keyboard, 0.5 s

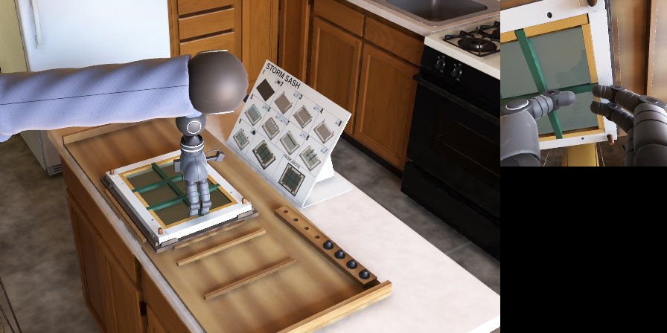R -140 1086 1479, 0 100 0, 30 0 -95, 24, tips 0 -24 159, 15 22 161, -15 22 160. Base. Camera 1150, 0 54 84, 100 -1 0

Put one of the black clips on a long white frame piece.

> d105 f2 s55 e20 x1
